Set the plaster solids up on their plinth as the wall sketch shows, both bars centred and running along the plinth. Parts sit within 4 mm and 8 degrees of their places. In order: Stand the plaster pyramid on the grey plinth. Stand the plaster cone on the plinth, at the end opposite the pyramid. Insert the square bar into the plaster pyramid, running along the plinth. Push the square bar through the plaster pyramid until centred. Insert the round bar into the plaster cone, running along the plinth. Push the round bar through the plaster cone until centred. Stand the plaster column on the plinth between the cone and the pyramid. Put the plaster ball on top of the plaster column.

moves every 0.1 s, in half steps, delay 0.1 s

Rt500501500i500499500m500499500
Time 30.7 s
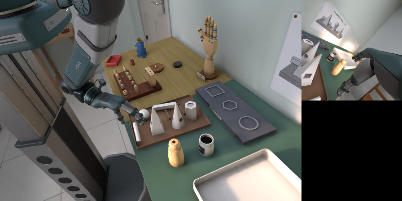C539 R468610361543588479574453452096t515488623i521606624m504606625e476514351

R505500504499496503500t500512501i500488501m500488500
R510500510500492509500t500511501i500486501
R517500518499486514500t500514501i500487500m500488500
R523500526497478520500t500513500i500488500m500488500
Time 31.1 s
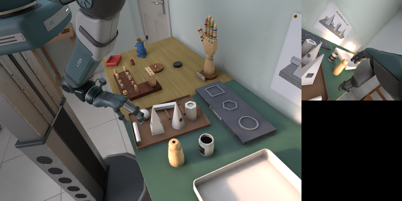C539 R470611363539590481579457457078t515500624i521591625m504594625e479511354

R529500532495474525500t500512500i500488500m500488500
R531500533496472527500t500512500i500488500m500488500
R530500534495472525500t500504500i500495500m500494500
R531500536495472525500t500503500i500496500m500495500
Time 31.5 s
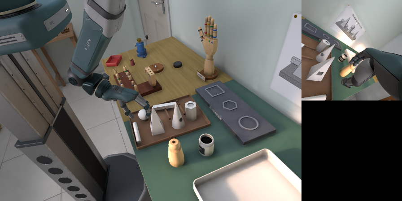C539 R475611369525595484593472476050t515514625i521578625m504580625e485498363

R531502536495472525500t500503500m500496500
R531502536495472525500i500499500
R531502536494472523500i500497500
R530500534494472523500t500509499i500494499m500497499
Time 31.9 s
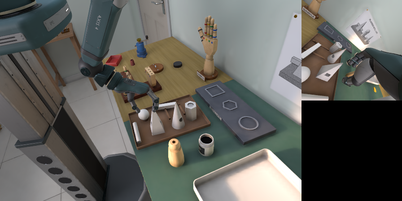C539 R481612377511598483599489497045t515516625i521576625m504577625e487485374

R525500530494478519500t500501500i500501500m500499500
R519500522496484514500i500503500m500501500
R510500515498490508500m500501500
Ri500501500m500501500
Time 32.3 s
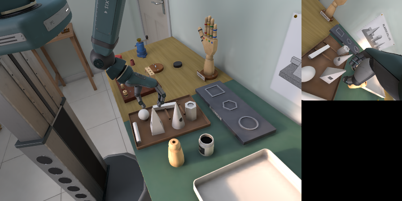C539 R485612381502598481600500510043t515518624i521576625m504576625e487477380

hold
hold
R500522500
R501546497
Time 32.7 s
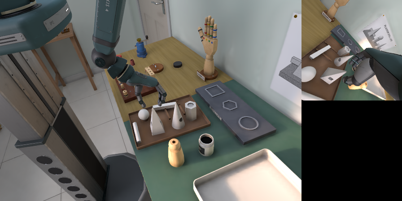C539 R485613382502598481599500510044t515517625i521576625m504576625e488479380

R499564498
R500570500
R500560500
R500542500
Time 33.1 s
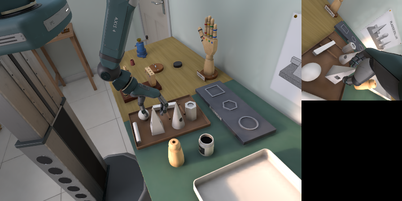C539 R485627381502598481599500510044t515517625i521576625m504577625e489493380

R500522500
hold
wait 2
Rt500506500i500495500m500495500
hold
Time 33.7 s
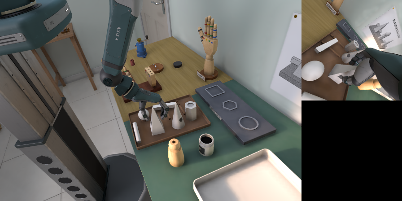C539 R485630381502598481599500510044t515518625i521576625m504576625e489496380

Ri500495500m500495500
Rt500505500i500496500m500495500
Rt500504500i500496500m500495500
Rt500504500i500496500m500495500
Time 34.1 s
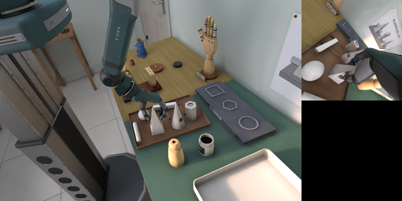C539 R485630381502598481599500510030t515524625i521570625m504569625e489496380

Rt500505500i500496500m500495500
Rt500505500i500496500m500495500
Rt500500499i500495500m500501500
Rt500503499i500499500m500499500
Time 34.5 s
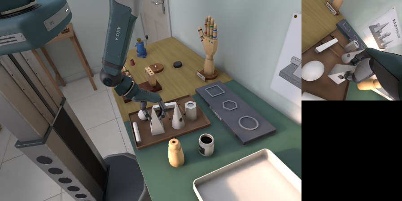C539 R485630381502598481599500510023t515527625i521566626m504566626e489496380

Rt500507498i500498499m500498499
hold
R500500500498498501500
R501500502496492500500i500497499
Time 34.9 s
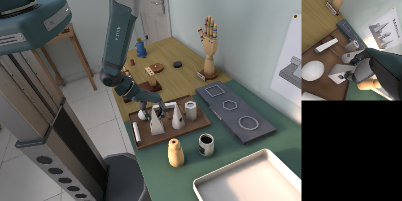C539 R485630381502598481599500510023t515528624i521566625m504566626e489496380

R499500503490486499500
R497500504485478497500
R496502502482474496500
R496502502479474495500
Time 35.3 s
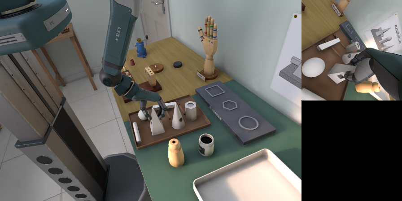C539 R485630382506596473597500522023t515528624i521566625m504566626e489497382

R496502502478474494500
R496502505477474492500
R496502505478474489500
R495504503477474487500
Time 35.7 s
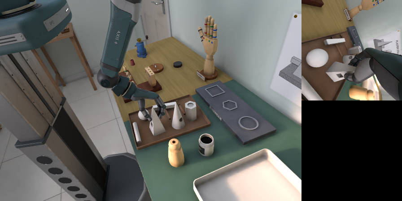C539 R485630382518590460591500541023t515528624i521566625m504566626e489502384

R494504501477476487500
R496504500477478487500
R496506502476478486500
R496506502478480485500
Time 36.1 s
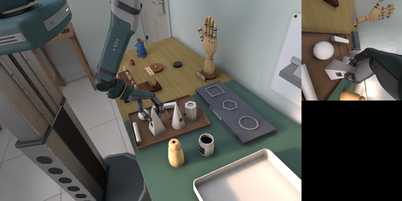C539 R484630382534580450583500556022t516528624i521566625m504565625e488510386

R496506500481484485500
R497504499485490490500
R498504501492494493500
hold
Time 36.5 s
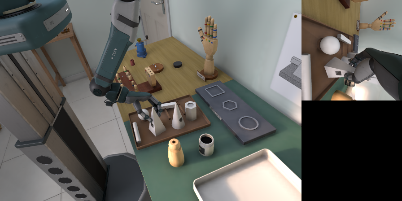C539 R484630382546570445577500564022t516528624i521567625m504565625e487516387

R500502500
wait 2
Rt500502500i500498500
Rt500499500i500499500m500499500
Rt500498500i500502500m500502500
Rt500496500i500504500m500505500
Rt500489500i500511500m500512500
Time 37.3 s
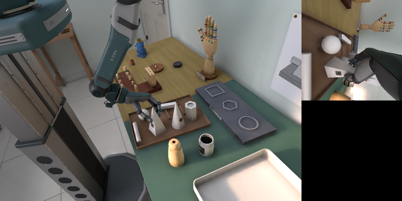C539 R484630382547569445576500565027t515526624i521569625m504567625e487517387

Ri500511500m500511500
Ri500506500
Ri500501500
hold
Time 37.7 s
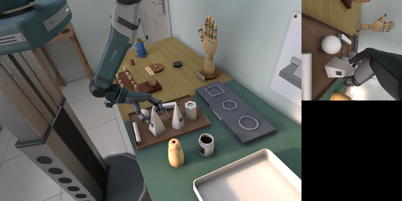C539 R484631382547569445576499565046t515516624i521578625m504578625e487517387

hold
R500500500502502504500
R502498499507506508500
R504498498513510511500
R504498498519516515500
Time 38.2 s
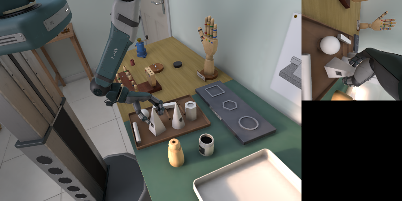C539 R484631382542574447579500562046t515516624i521578625m504578625e487513387

R505496497523522517500
R505496497526524518500
R505496497526526515500
R505496497525526514500
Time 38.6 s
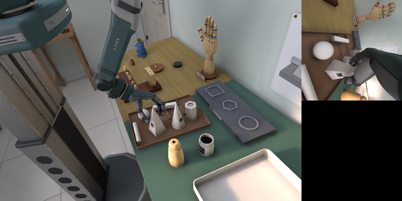C539 R485630381524587456588500547046t515516624i521578625m504578625e489504384

R503496496525528512500
R503496496524528510500
R503498496523528508500
R503498496524530507500
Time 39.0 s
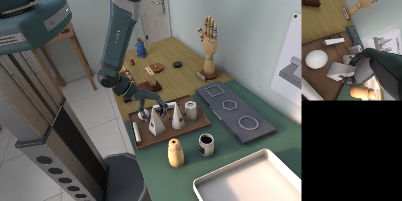C539 R485630381509595469596500528046t515516624i521578625m504578625e489498382

R504498495523532506500
R503498496522530504500
R503498496522530502500
R503498496521532500500
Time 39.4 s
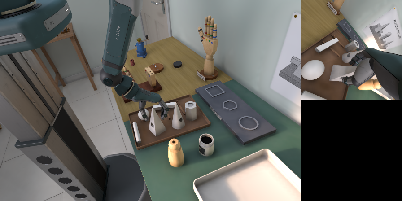C539 R485630381501599484600500505046t515516624i521578625m504578625e489495379

R502500495522532499500
R500500496521532498500
R500500496521532498500
R500500496520532496500
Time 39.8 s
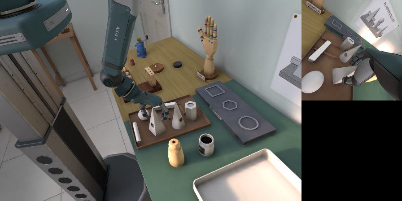C539 R485630381500600500598500481046t515516624i521578625m504578625e488495377

R500500496520532494500
R497500495520532494500
R497500495520532491500
R497500495520532491500
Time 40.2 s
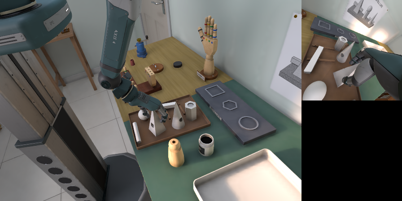C539 R485630381507599515591500459046t515516624i521578625m504578625e488497374

R498500496519530490500
R496500497520530487500
R495502496519530485500
R495502496519530485500
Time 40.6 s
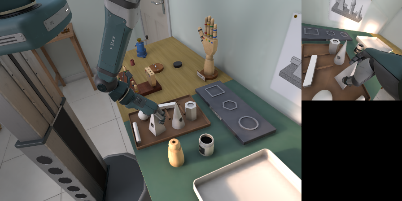C539 R485630381520594527579500439046t515516624i521578625m504578625e487502372

R496502497520528482500
R495502498519526481500
R495502498516520483500
R496500497511516487500
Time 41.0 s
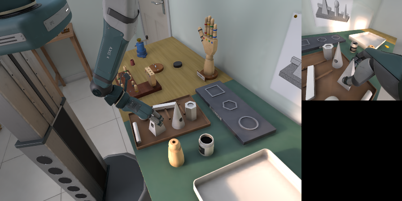C539 R485630380537586534567500425046t515516624i521578625m504578625e486509371

R499500498507510492500
hold
hold
hold
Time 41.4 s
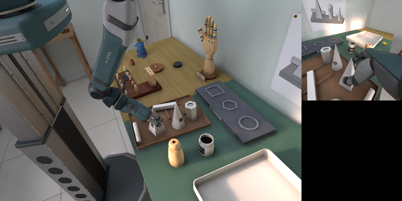C539 R485630380542584535563500423046t515516624i521578625m504578625e485511371

Rt500506500i500495500m500495500
hold
Ri500495500m500495500
Rt500504500i500495500m500495500
Rt500504500i500495500m500495500
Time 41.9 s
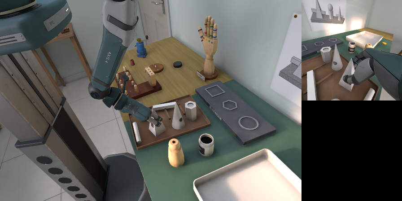C539 R485630380542584535563500423034t515522624i521572625m504572625e485511371

Rt500504500i500495500m500495500
Rt500504500i500495500m500495500
Rt500504500i500495500m500495500
Rt500504500i500495500m500500499
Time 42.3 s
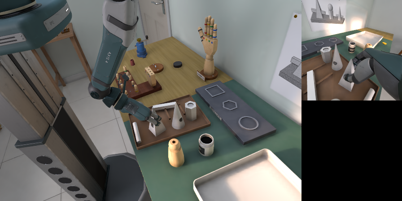C539 R485630380542584535564500423024t516526624i521566626m504566626e485511371

Rt499500500i500495500m500501500
Rt500503499i500498499m500498499
Rt500506499i500497499
R500500500499498503500
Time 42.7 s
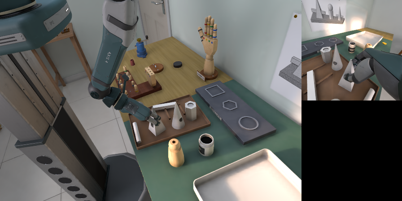C539 R485630380542584535564500423023t515526624i521564626m504565625e485511371

R500500500494494506500i500497499m500498500
R503500501490486510500m500497500
R504500503485482515500
R504498503483478518500i500496499
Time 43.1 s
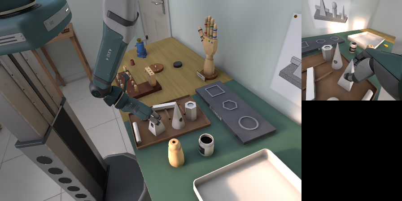C539 R485630380533589532570500429022t516527625i521564625m504565625e486507371

R504498503483474518500
R506500503482472517500
R505500504481472515500
R502500504480470513500
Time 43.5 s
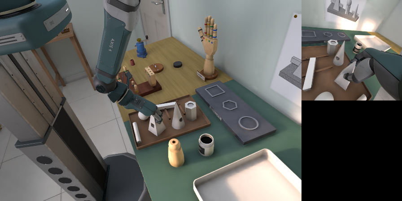C539 R485629380516596524583500444022t516527625i521564625m504564626e487500373

R502502504481470510500
R502502504481470510500
R502502504481470510500
R503502505481470508500
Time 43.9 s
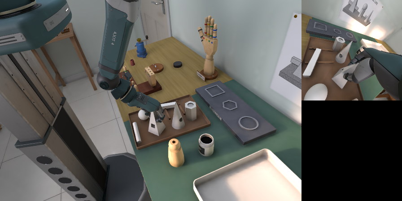C539 R485629381505599512593500463022t517527625i521564625m504563625e488496374

R503502505480470506500
R500504504480468506500
R500504504480468506500
R500504504481470503500
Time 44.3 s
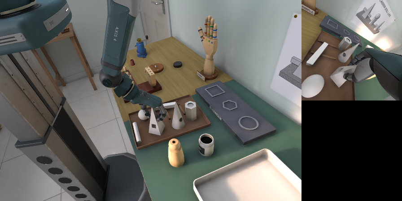C539 R485629381499600498599500485022t517527625i521564625m504563625e488494377

R500504504480472501500
R499504503483474502500
R499504503488482502500t497506498i500497499
R498504501493488499500
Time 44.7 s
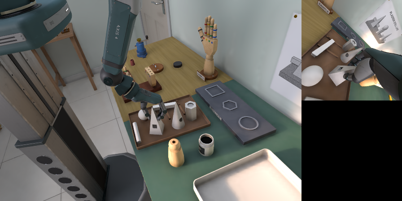C539 R485629381500599486600501503022t516527625i521564625m504563625e489494379

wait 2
R500504500
hold
Rt500503500i500498500
Rt501500500i500500501
Rt500498500i500502500m500502500
Rt500496500i500504500m500505500
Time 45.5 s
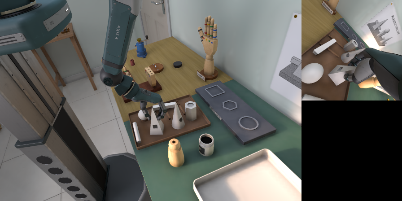C539 R485630381501599484600500505024t516525625i521566626m504563625e489495379

Rt500496499i500505499m500505500
Rt500497500m500504500
R500500500500500500500t500499500i500501500m500504500
Ri500501500
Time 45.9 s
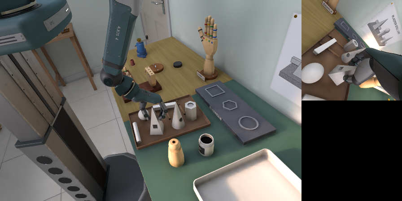C539 R485630381500599484600500505033t515522624i521570625m504569625e489495379

R500500500503502501500
R497500499504508500500t500501500i500501500
R497500499509512500500
R499500498511516499500
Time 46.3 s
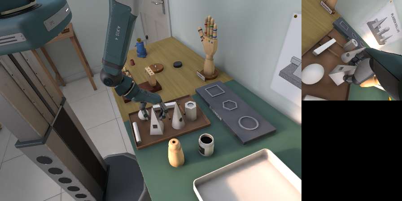C539 R485630381500599488600500500033t515522624i521571625m504571625e489495379

R501498497511518499500
R501498497509514500500
R499500498506510499500
hold
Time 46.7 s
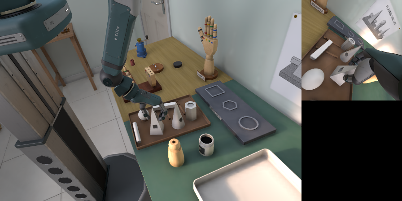C539 R485630381499600495599500490033t515523624i521571625m504571625e488495378

hold
hold
Rt500505500i500497500m500495500
hold
Rt500505500i500497500m500495500
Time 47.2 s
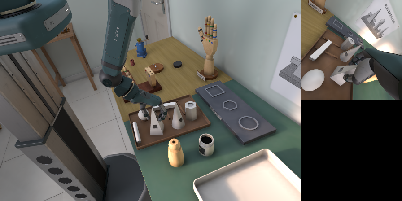C539 R485630381500600495599500489027t515526624i521569625m504567625e488495377

Rt500504500i500497500m500498500
Rt500499500i500497501m500501500
Ri500497501m500501500
Rt500504499i500499500m500498500
